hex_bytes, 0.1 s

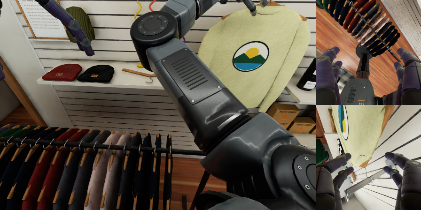R 418 95 838, 68 51 53, -38 -37 85, 90, tips 22 -55 176, 22 54 176, -22 54 176, -22 -54 176. L -248 140 333, 0 100 0, 76 0 65, 151, tips 22 88 176, 22 -88 176, -22 -88 176, -22 88 176. Camera 1766, 0 64 76, 100 0 0

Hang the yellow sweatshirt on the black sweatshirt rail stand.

82D7ED86380080080067C800800800800800800800800800800800800800800800800800800000800800800800800800800800800800800800
